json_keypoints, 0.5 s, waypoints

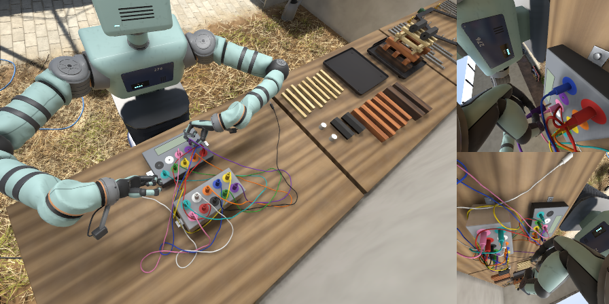R 593 -108 1029, 41 91 -10, -68 24 -69, 10, tips 14 23 90, 15 56 91, 6 36 62. L 444 24 922, 36 -75 -55, 90 44 -1, 1, tips 15 -29 90, 15 -47 91, 5 -38 53. Base. Camera 796 -108 1584, -35 33 -88, 47 87 14
{"right": {"points": [543.3, -216.7, 1040.7, 603.2, -111.6, 1039.7, 582.8, -104.5, 1018.7], "thumb": [14.2, 23.2, 90.2], "index": [14.5, 55.8, 91.2], "middle": [5.6, 36.2, 62.2]}, "left": {"points": [400.3, 114.9, 988.0, 453.3, 28.9, 922.3, 434.8, 19.8, 922.6], "thumb": [15.3, -29.5, 89.9], "index": [15.4, -47.5, 91.5], "middle": [5.4, -37.8, 52.6]}, "base": [0.0, 0.0, 0.000]}

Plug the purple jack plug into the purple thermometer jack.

{"right": {"points": [542.9, -215.7, 1041.1, 603.0, -110.7, 1040.4, 582.0, -103.4, 1018.9], "thumb": [14.2, 23.5, 89.8], "index": [13.9, 56.4, 91.0], "middle": [5.6, 36.2, 62.3]}, "left": {"points": [395.8, 111.0, 962.6, 449.0, 24.2, 898.3, 431.0, 15.4, 898.4], "thumb": [16.3, -37.4, 86.9], "index": [17.4, -38.4, 87.5], "middle": [5.4, -37.9, 52.5]}, "base": [0.0, 0.7, -0.001]}
